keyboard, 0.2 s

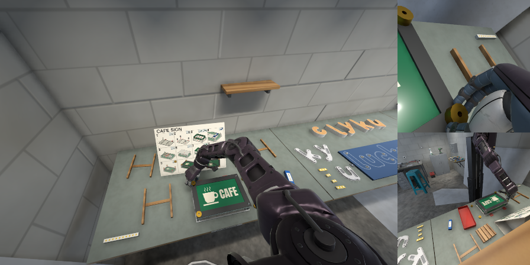R -31 712 378, 0 100 1, -79 0 -61, 19, tips 13 23 104, 20 55 105, 5 54 105, -8 34 48, -18 34 43. Base. Head -28 42. Camera 1607, 0 67 74, 100 0 0

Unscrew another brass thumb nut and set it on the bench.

> s1 q11 x14 thumb 0 -14 4 index 1 5 2 middle 0 6 3
